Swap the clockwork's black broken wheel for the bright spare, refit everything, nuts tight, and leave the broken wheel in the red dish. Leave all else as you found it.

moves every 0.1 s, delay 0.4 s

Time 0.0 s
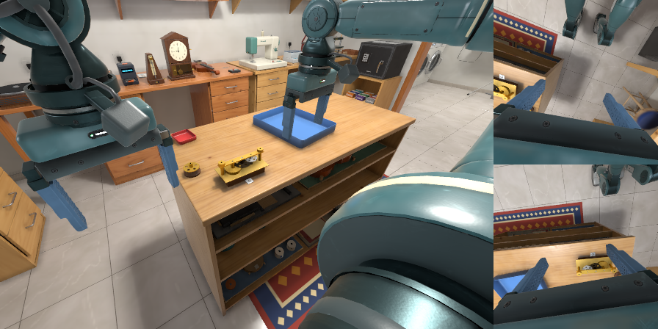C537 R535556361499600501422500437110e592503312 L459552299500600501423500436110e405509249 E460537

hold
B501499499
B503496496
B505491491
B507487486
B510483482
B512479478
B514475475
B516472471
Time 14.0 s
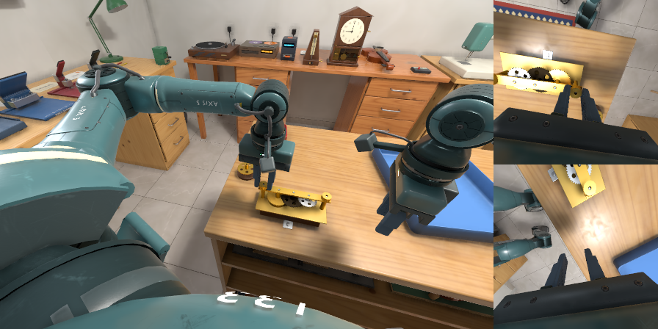C542 R564583302501600500549500587034e609523242 L510593335500600500401500511021e436539343 E538542

L500500500501445500500
R500501500 L500500500501445501500
L500500500500445501500
Re499500500 L500500500500444500500e499497500
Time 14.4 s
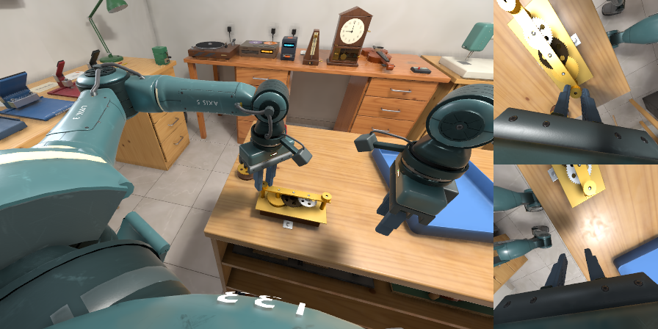C542 R564583302500600500549500587034e609523242 L510594335500600500425500434021e436539343 E538542

L500500500500444500500
L500500500501445500500
L500500500501445500500
L500500500500445500500
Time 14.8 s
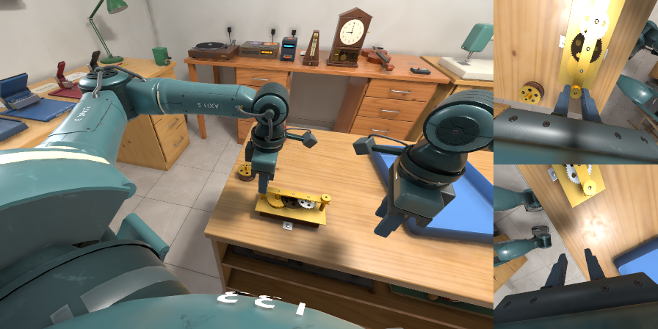C542 R564584302501600500549500587034e609523242 L510594335500600500499500400021e436539343 E538542

L500500500500444501500e500497500
L500500499500444501500
L500500499501445501500
L500500499501445501500
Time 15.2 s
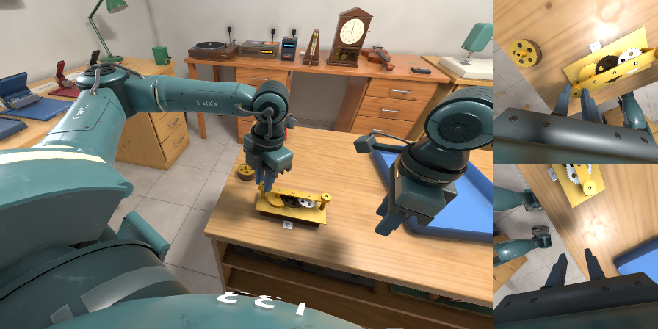C542 R564583302501600500549500587034e608523242 L510593335500600500573500432021e436539343 E538542

L500500499500445500500
L500500499500445500500e499498500
L500500499500444500500
L500500499500448500500
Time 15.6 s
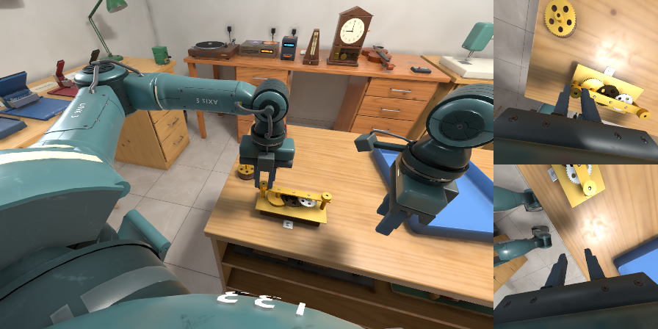C542 R564582302501600500549500587034e608523242 L510593335500600500600500509021e436538343 E538542

L500500499500468500500
L500500500500489500500
hold
hold
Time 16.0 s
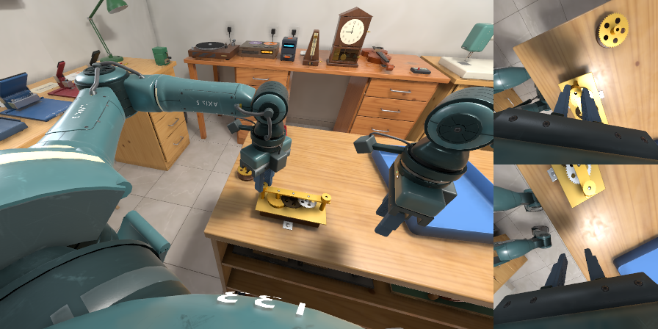C542 R564584302501600500549500587034e609523242 L510594335500600500562500579021e436538343 E538542

L500500499500523500510
L500500499500546500507e500498500
L500499500500555500500
L500499501499555500500
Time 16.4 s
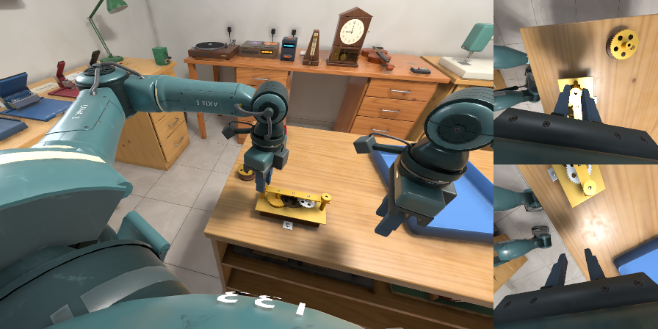C542 R564583302501600500549500587034e608523242 L510594335500600500554500584021e436539343 E538542

L500500500499555500500
L500501500500556500500
L500500500500556499500e501497499
L501500500500555499500
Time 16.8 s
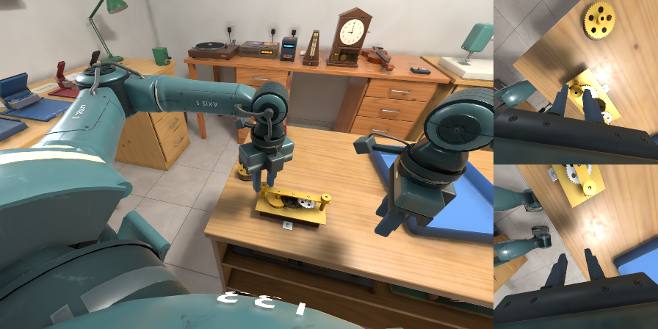C542 R564584302501600500549500587034e609523242 L510594335499600500599501515028e436539343 E538542

L500499500500555500500
L500499500499555500500
L500500500499555500500
L500501500500556500500
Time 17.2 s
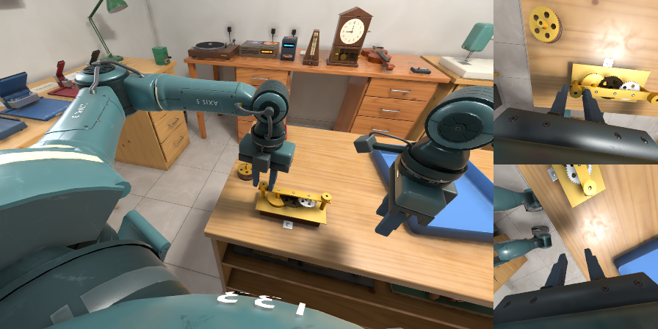C542 R564582302500600500549500587034e608522242 L510592335500600500583500445028e436537343 E538542

L500500500500556500500e501497500
L500500500499555500500
L500500500499555499500
L500500500499555499500
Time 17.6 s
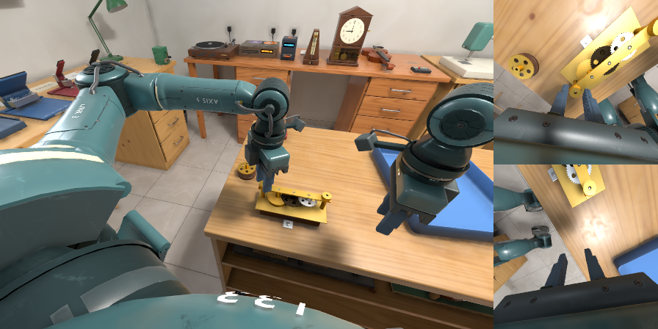C542 R564582302501600500549500587034e608522242 L510592335499600500515500401028e436538343 E538542

L500500500500555500500
L500500500500556500500e501498500
L500500500500556500500
L500500500499555500500
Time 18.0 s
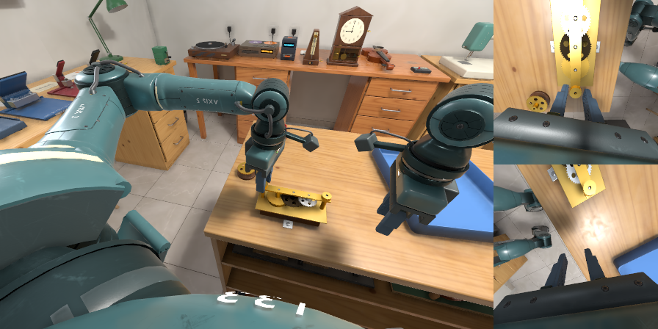C542 R564582302501600500549500587034e608522242 L510592335500600500437500423028e436538343 E538542

L500500500499555500500
L500500500499555499500
L500500500500556499500e499499500
L500500500500556500500
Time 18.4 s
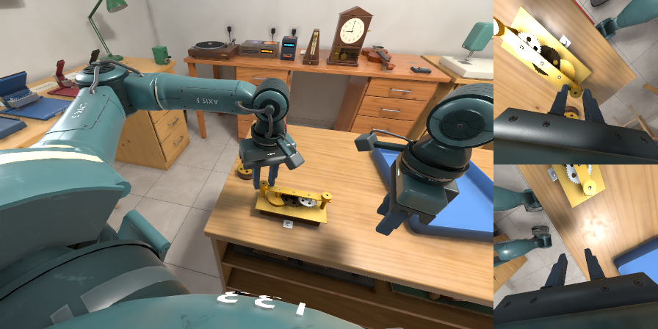C542 R564582302500600500549500587034e608522242 L510592335499600500400499495028e436538343 E538542

L500500500500555500500
L500501500500551500484
L500500500500532500500
L500500500500507500500
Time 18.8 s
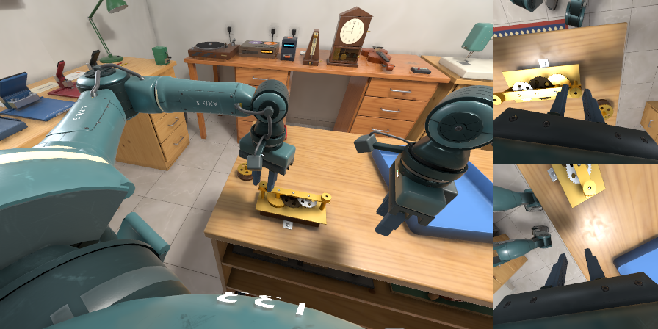C541 R564584302501600500549500587034e609523242 L510594335500600500438500578028e436540343 E538542

L500500500500478500500
Re499500500 L500500500500456500500e500496500
L500500500500446500500
L500500500500444500500
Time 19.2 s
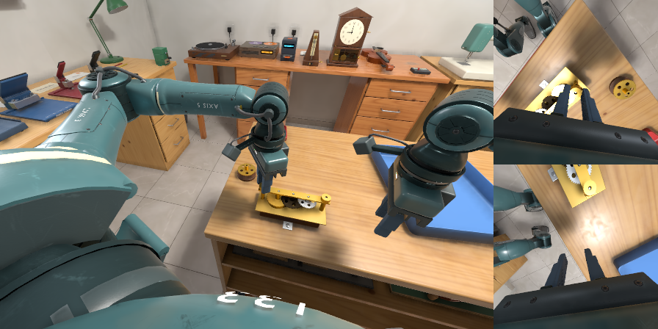C542 R564584302501600500549500587034e609523242 L510594335500600500470500595021e436541343 E538542

L500500500500445500500
L500500500500445501500
L500500500501444501500e501497500
L500500500501444501500
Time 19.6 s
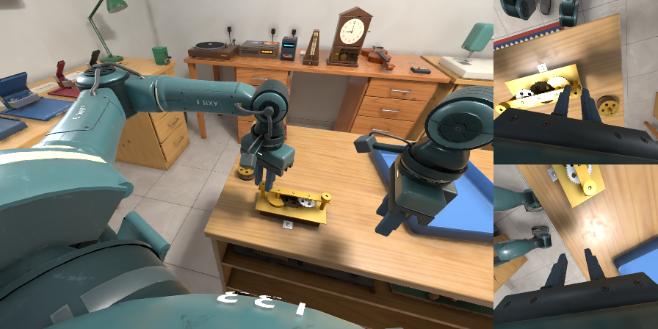C542 R564583302501600500549500587034e608522242 L510593335500600500413500550021e436539343 E538542

L500500500500445500500
L500500500500445500500
L500500500501445500500
L500500500501445501500e500498501
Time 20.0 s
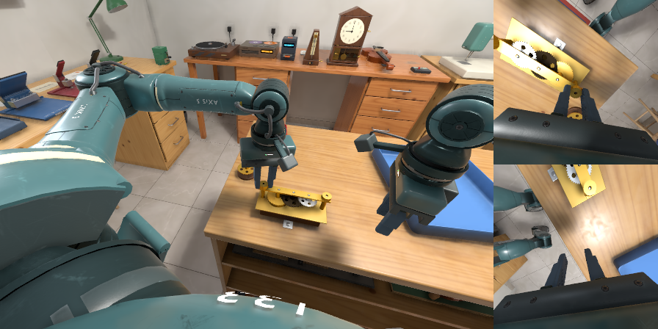C542 R564582302500600500549500587034e608522242 L510592335500600500409500459021e436538343 E538542

Re501501500 L500500500500445500500
Re500503500 L500500500500444500500e500497500
L500500500500444501500
L500500500500445501500
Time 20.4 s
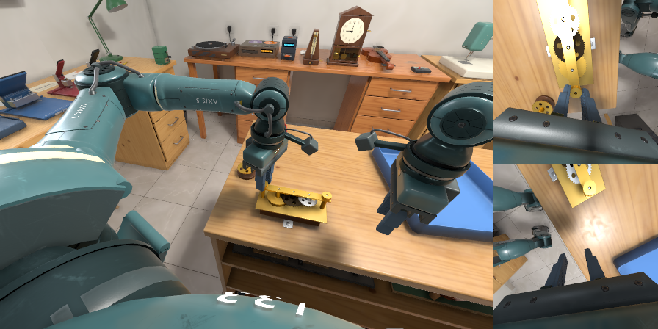C542 R564583302500600500549500587034e608522242 L510593335499600500459500409021e436539343 E538542

L500500500501445500500
L500500500501445500500
L500500500501445501500e501495500
L500500500500444501500
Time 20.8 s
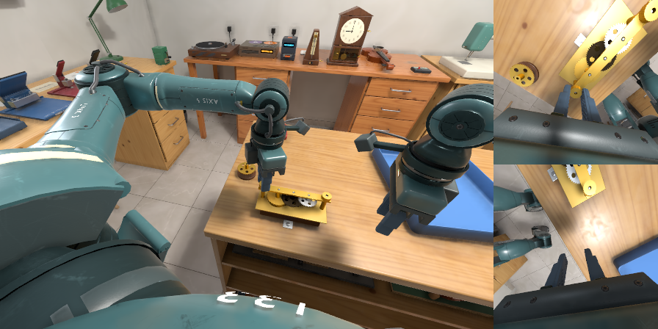C542 R564582302501600500549500587034e608522242 L510592335500600500549500413021e436538343 E538542

L500500500500444501500
L500500500501445500500
L500500500501445500500
L500500500500445501500
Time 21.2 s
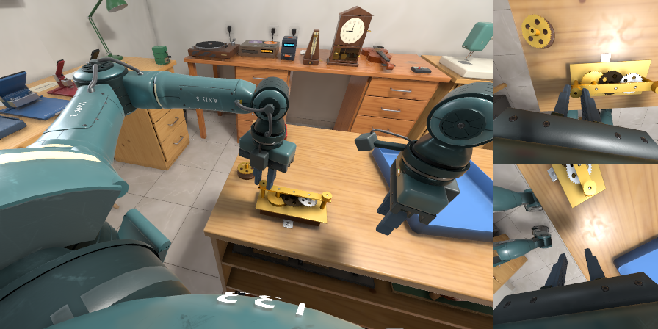C542 R564582302500600500549500587034e608522242 L510591335500600500595500468021e436536343 E538542

L500500500500445501500e501497501
Re501500500 L500500500500448500500
L500500500500467500500e499499500
hold
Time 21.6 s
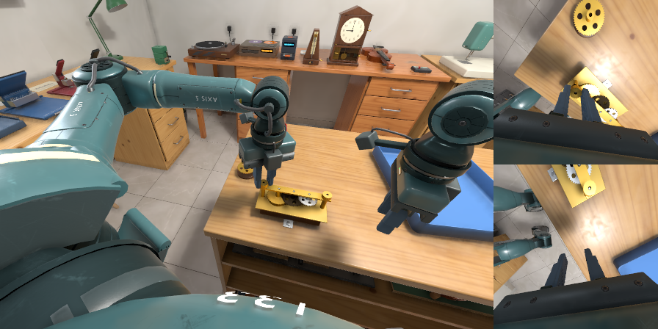C542 R564582302500600500549500587034e608522242 L510592335500600500582500557021e436537343 E538542

hold
hold
L500500500500523500510
L500500500500546500507
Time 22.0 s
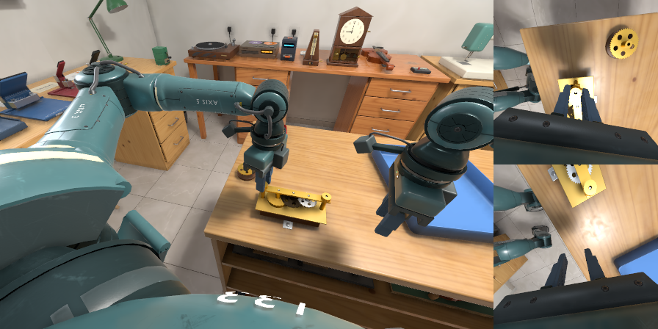C542 R564584302501600500549500587034e609523242 L510594335500600500554500584021e436538343 E538542

L500500499500555500500
L500500500500555500500
L500500500499555500500e499499500
L500500500499556500500
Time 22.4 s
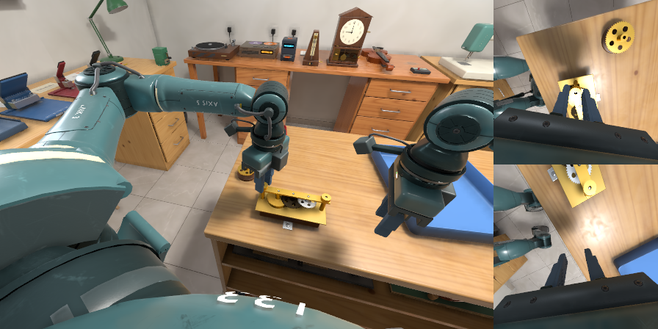C542 R564584302501600500549500587034e609523242 L510594335500600500585500553028e436539343 E538542

L500499500500556500500
L500500500500555500500
L500500500500555499500e500498499
L500500500499555499500
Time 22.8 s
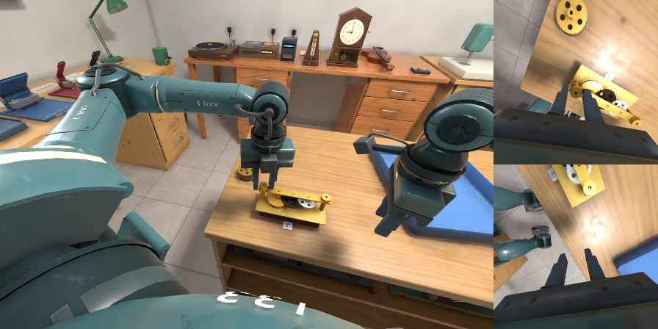C542 R564584302501600500549500587034e609523242 L510594335499600500596501473028e436539343 E538542

L500499500499555500500
L500500500500556500500
L500501500500556500500
L500500500499555500500e500498500
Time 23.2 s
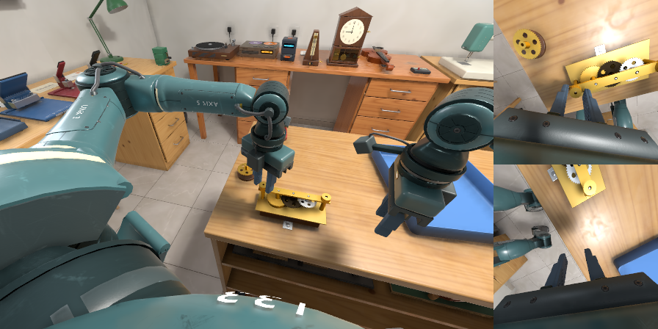C542 R564583302501600500549500587034e609523242 L510593335500600500554500416028e436538343 E538542

L500500500499555500500
L500500500500555499500
L500500500500556499500
L500500500499556500500e500498500
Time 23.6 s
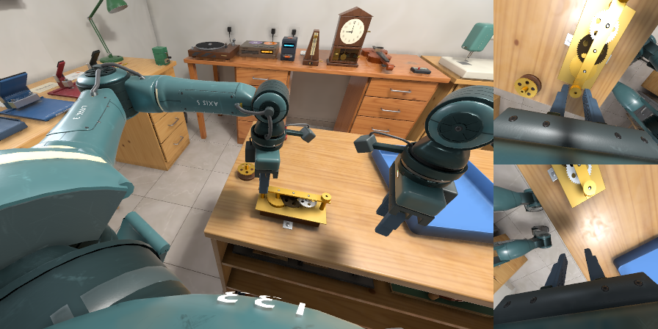C542 R564583302501600500549500587034e609523242 L510593335499600500463500407028e436539343 E538542

L500500500499555500500
L501500500500555500500
L500500500500555500500
L500500500500556500500
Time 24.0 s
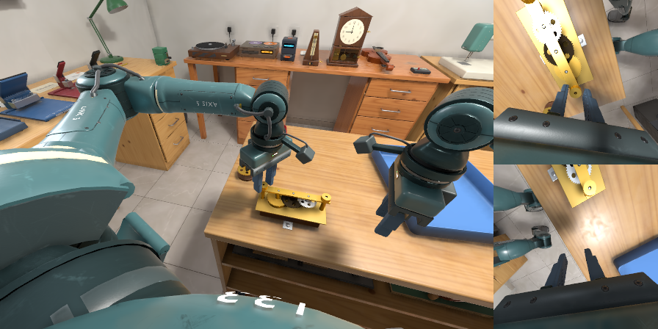C542 R564584302501600500549500587034e609523242 L510594335500600500410500456028e436539343 E538542

L500500500499556500500e499497499
L500500500499555500500
L500500500500555500500
L500500500500551500484
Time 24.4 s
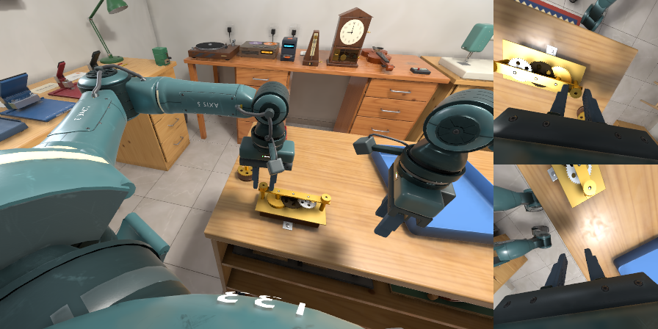C542 R564584302501600500549500587034e609523242 L510594335499600500411499546028e436540343 E538542

L500500500500532500500
L500500500500507500500
L500500500500478500500
L500500500500456500500
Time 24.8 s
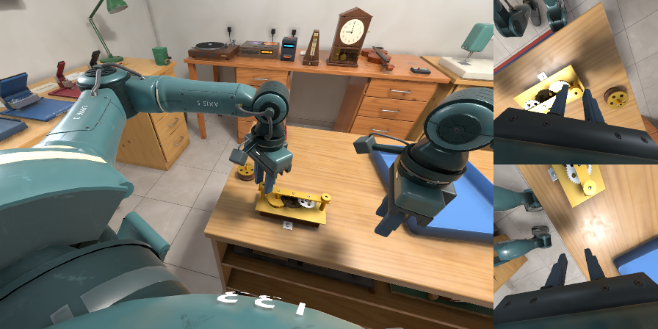C542 R564584302501600500549500587034e609523242 L510593335499600500462500593024e436539343 E538542

L500500500500446500500e500499500
L500500500500444500500
L500500500501445500500
Re500500499 L500500500501445500500e500498500
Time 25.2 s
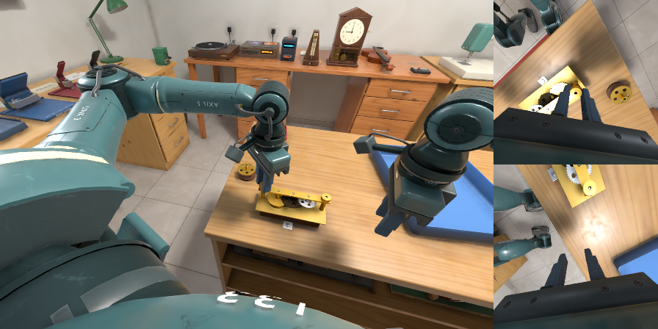C542 R564584302501600500549500587034e609523242 L510593335499600500441500581021e436540343 E538542

L500500500500445500500
L500500500500445500500
L500500500500444501500
L500500500500444501500e502497500
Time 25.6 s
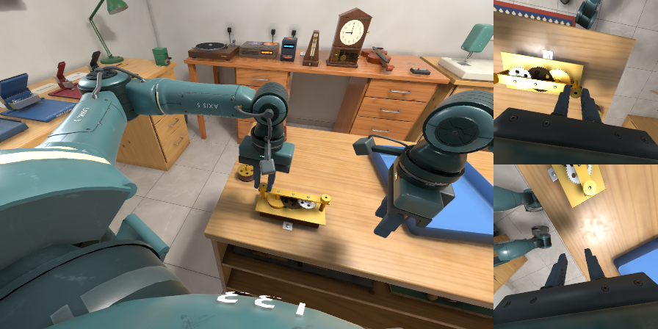C542 R564584302500600500549500587034e609523242 L510594335500600500400500500021e436539343 E538542

L500500500501445501500
L500500500501445500500
L500500500500445500500
L500500500500445500500
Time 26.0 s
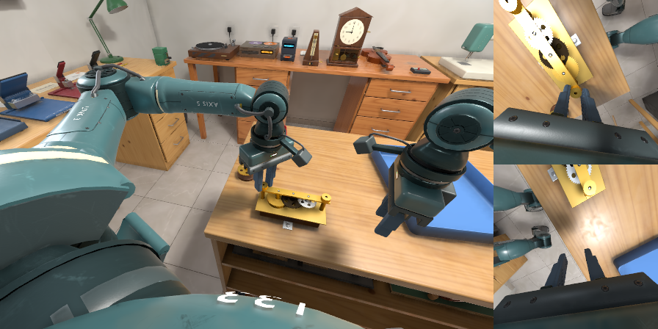C542 R564584302501600500549500587034e608523242 L510593335500600500425500433021e436539343 E538542

L500500500501444500500e500499500
L500500500501444501500
L500500500500445501500
Re500500499 L500500500500445500500e500498500
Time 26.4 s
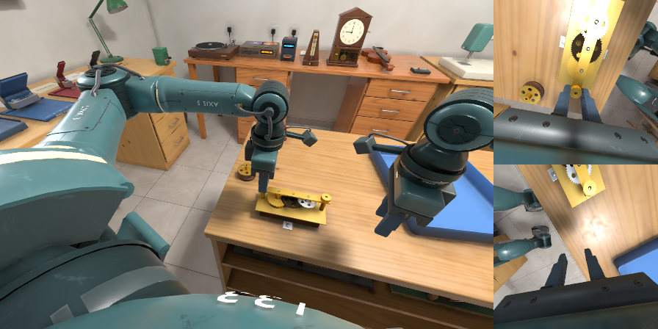C542 R564584302501600500549500587034e608523242 L510593335500600500499500400021e436539343 E538542

L500500500501445500500
L500500499501445500500
L500500499500444501500
L500500499500444501500e501499501
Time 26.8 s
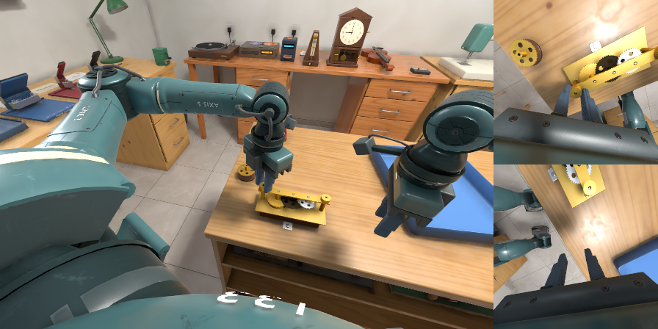C542 R564584302500600500549500587034e608523242 L510593335500600500580500440021e436539343 E538542

Re501503500 L500500499500445500500
Re501506500 L500500499500445500500e500497500
L500500499500445501500
L500500499500449501500
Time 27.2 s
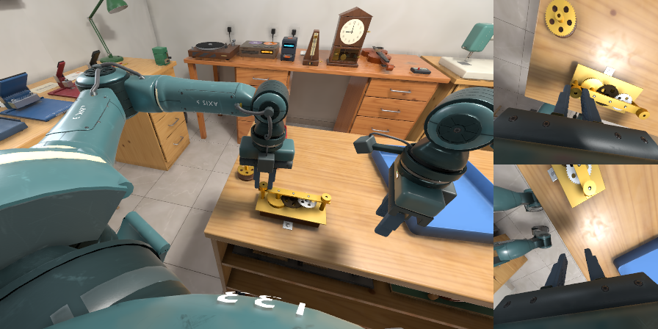C542 R564585302501600500549500587034e608523242 L510595335500600500598500520021e436540343 E538542

L500500500500468500500
L500500500500488500500
hold
hold
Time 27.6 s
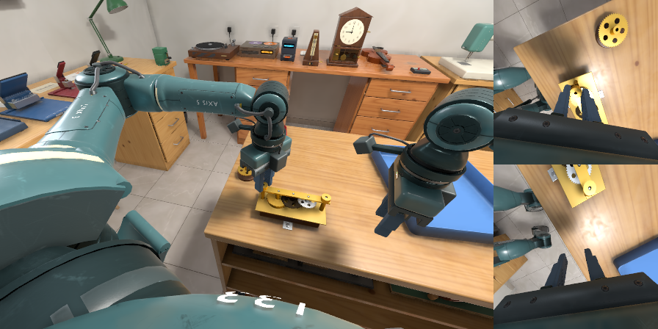C542 R564584302501600500549500587034e609524242 L510594335500600500557500582021e436538343 E538542

L500500500500523500510
L500500500499547500507
L500500500499555500500e499499500
L500500500500555499500
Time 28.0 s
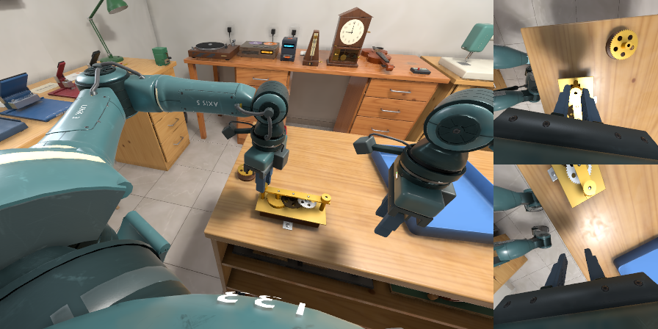C542 R564584302501600500549500587034e609524242 L510594335500600500553500584021e436539343 E538542

L500500500500555499500
L500500500500556500500
L500499500500556500500e500499500
L500500500500555500500
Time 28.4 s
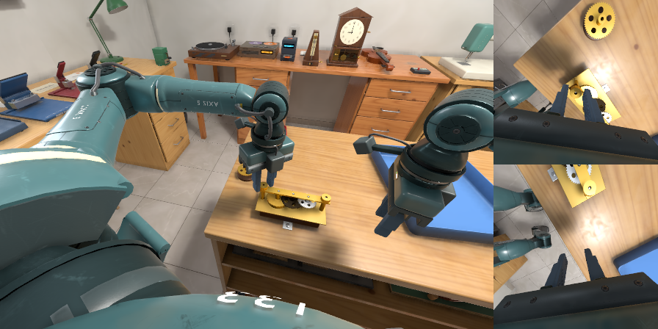C542 R564584302501600500549500587034e609524242 L510594335500600500599500514028e436539343 E538542

L500500500500555500500
L501500500499555500500
L501500500499555500500e500498500
L500500500499556500500
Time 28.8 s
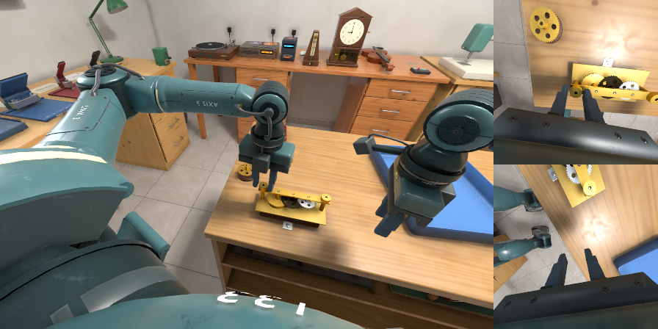C542 R564584302501600500549500587034e609524242 L510594335499600500577501436028e436539343 E538542

L500500500500556499500
L500500500500555499500
L500500500500555500500
L500500500499555500500e500498500
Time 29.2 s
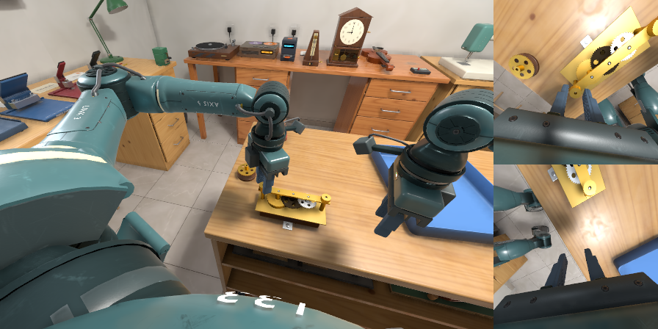C542 R564584302500600500549500587034e609524242 L510593335499600500504500400028e436539343 E538542

L500500500499555500500
L500500500500556500500
L500501500500556500500
L500500500499555500500
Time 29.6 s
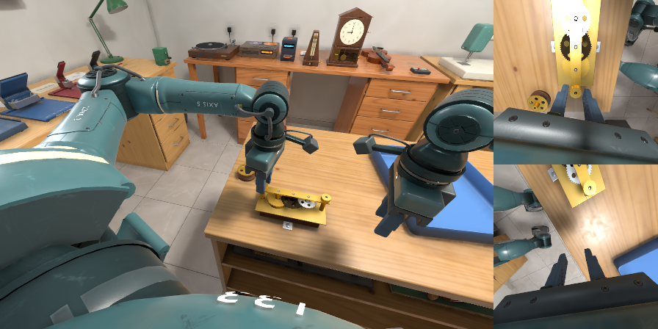C542 R564585302500600500549500587034e609524242 L510594335500600500429500430028e436540343 E538542

Re499500500 L500500500499555500500e499498500
L500500500500555500500
L500499500500556500500
L500499500499556500500
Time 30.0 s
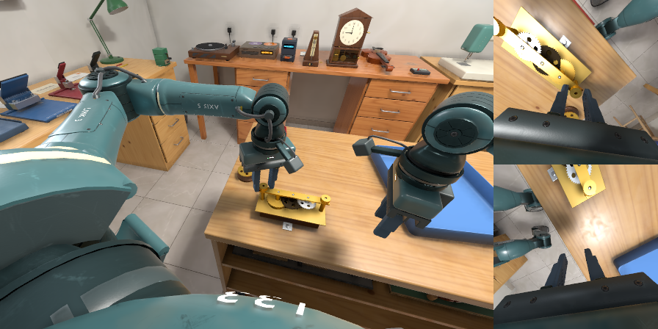C542 R564585302500600500549500587034e609524242 L510594335499600500400499495028e436541343 E538542

L500500500499555500500
L500501500500551499484e499499499
L500500500500532500500
L500500500500507500500
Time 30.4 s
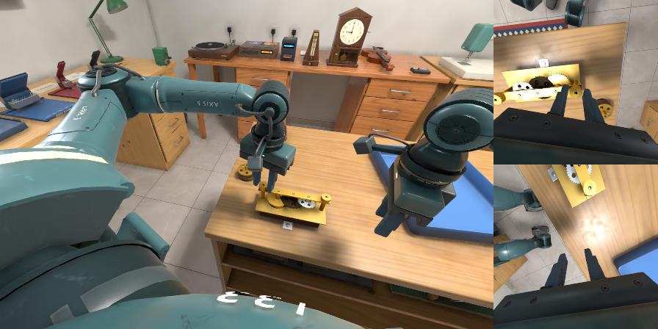C542 R564584302501600500549500587034e609523242 L510593335499600500430499571028e436540343 E538542

L500500500500478500500
L500500500500456500500
L500500500500446500500
Re500500500 L500500500500444500500e500497500
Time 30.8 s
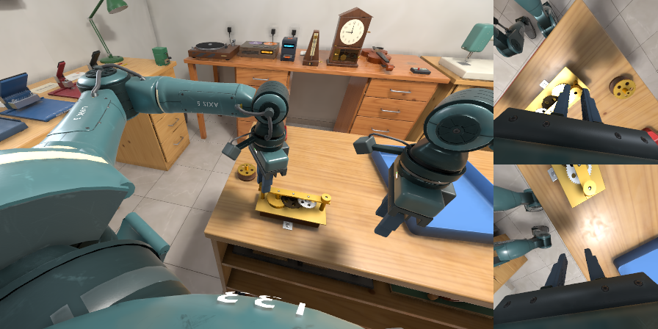C542 R564584302501600500549500587034e609523242 L510594335499600500470500595021e436539343 E538542

L500500500501445501500
L500500500501445501500
L500500500500445500500
L500500500500444500500
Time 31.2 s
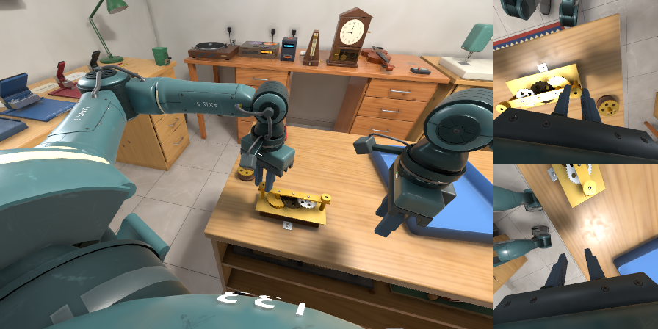C542 R564584302501600500549500587034e609523242 L510594335500600500409500541021e436539343 E538542

L500500500501444500500e500498500
L500500500501445500500
L500500500500445500500
L500500500500445500500
